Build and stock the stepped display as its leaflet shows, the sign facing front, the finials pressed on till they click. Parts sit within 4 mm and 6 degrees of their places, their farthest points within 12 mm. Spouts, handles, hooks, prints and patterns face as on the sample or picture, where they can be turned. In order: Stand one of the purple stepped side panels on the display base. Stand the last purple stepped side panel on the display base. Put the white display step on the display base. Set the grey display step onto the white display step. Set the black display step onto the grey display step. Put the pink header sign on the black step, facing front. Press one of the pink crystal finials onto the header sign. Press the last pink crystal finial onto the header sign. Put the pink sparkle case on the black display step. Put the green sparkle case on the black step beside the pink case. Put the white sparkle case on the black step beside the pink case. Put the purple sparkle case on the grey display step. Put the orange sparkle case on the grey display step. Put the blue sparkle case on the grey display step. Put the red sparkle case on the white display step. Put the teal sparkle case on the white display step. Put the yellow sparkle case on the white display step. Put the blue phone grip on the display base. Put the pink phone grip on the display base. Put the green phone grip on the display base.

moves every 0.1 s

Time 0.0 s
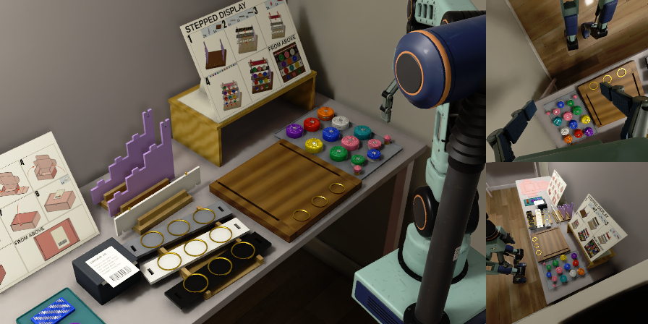C537 R607729601500600500416500445138e603635516

hold
B504500502
B513499506
B526499511
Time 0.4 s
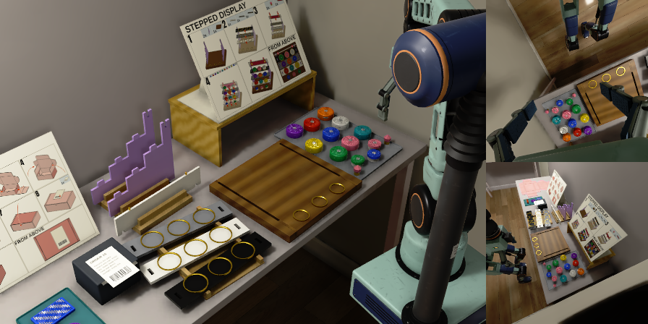C537 R604729603500600500417500444138e602635518

B538498517
B549498522
B556498525
B561498527
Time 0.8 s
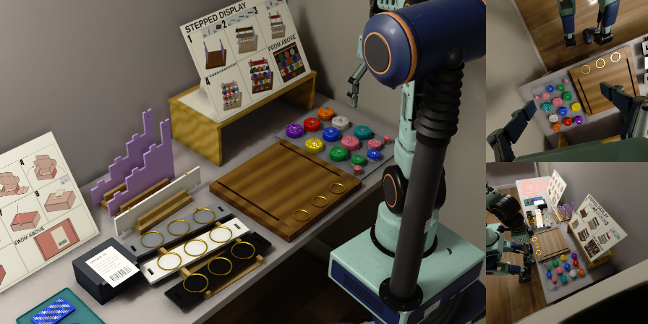C537 R588729619500600500420500440138e590635534

B563498528
B561498528
B558499526
B550499523
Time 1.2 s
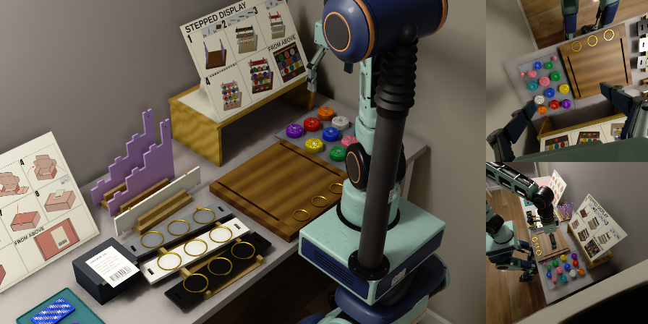C537 R560729642501600500426500432138e572635555

B541499519
B530498514
B518499508
hold
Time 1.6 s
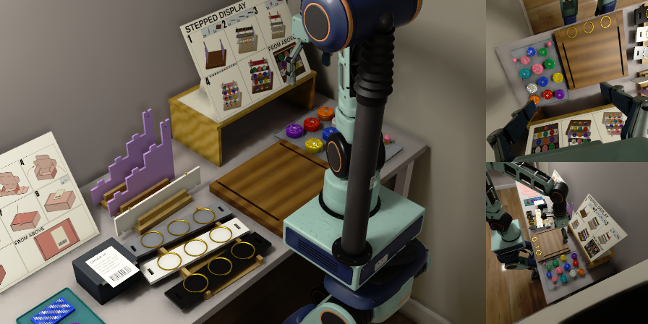C537 R548729650501600500429500430138e561635566

hold
hold
hold
hold
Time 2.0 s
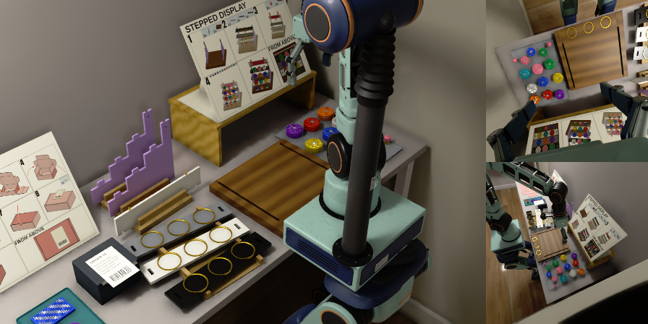C537 R549729649501600500429500430138e561635565

hold
R496493499500501500460
R490488497500503500460
R479491494500508500460
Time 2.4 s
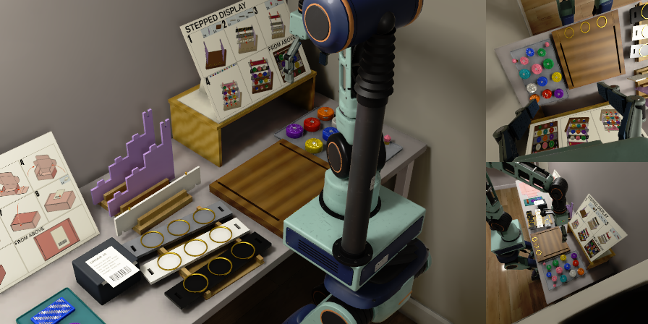C537 R546726649500600500426501433124e561635565

R468498491500512500460
R458502489500515500460
R452503486500517500460
R448503485499518500460
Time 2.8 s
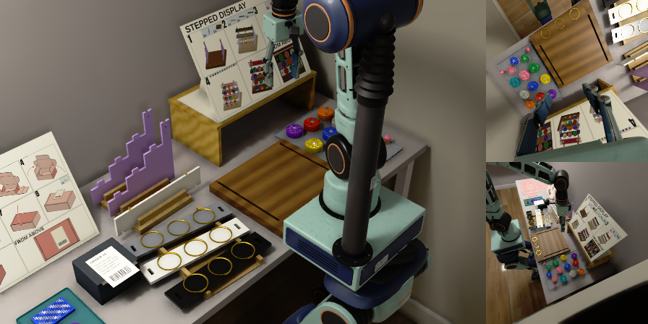C537 R527727644501600500412501452067e559635564

R447502485499518501470
R448503486500518501500
R448503485500519501500
R449503483500519501500
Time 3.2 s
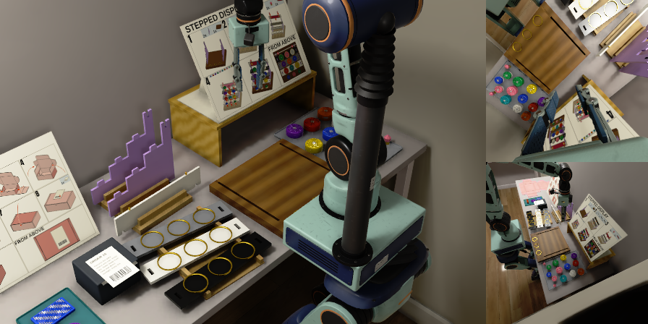C537 R504728638501600500403501478045e553636567

R450503482500519501500
R450502480500519500500
R451503479500519500500
R451503478500519501500
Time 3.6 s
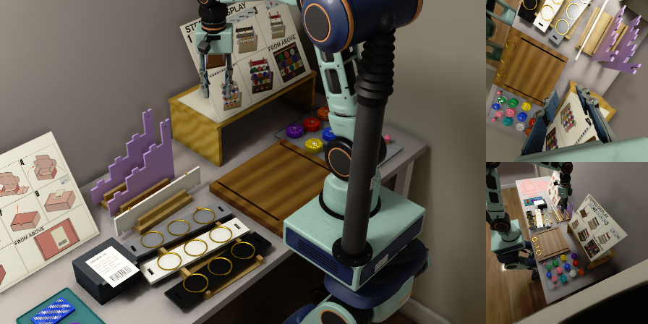C537 R481729629501600500400501507045e545638570

R452503477500519501500
R454503476500518501500
R453503474500518501500
R453502473500519501500
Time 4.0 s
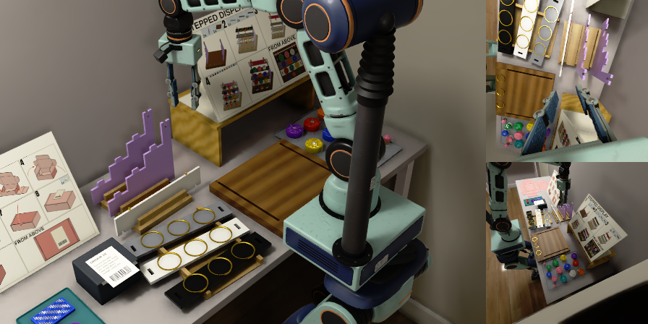C537 R460730619500600500406500534045e534642572

R454503473500519501500
R454505472500518500500
R456509473500518500500
R459519475501517501500
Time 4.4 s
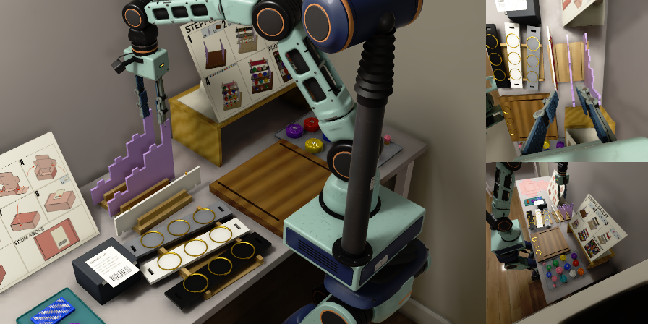C537 R440733607501600500419501559045e521648571

R464528479501514501500
R475535486500510501500
R486537492500506501500
R495530497
